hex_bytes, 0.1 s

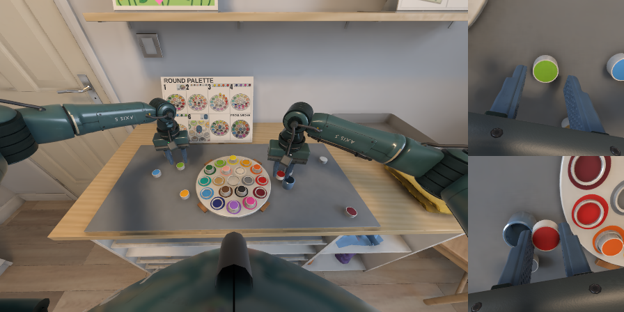R 159 404 345, 0 100 -2, -99 0 17, 28. L -217 429 433, -1 100 -1, -98 -1 -18, 42. Base. Head 0 43. Camera 1307, 0 68 73, 100 0 0

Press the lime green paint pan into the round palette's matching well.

7ED8B783C800800800FFF8008008008008008009E9800800800800800
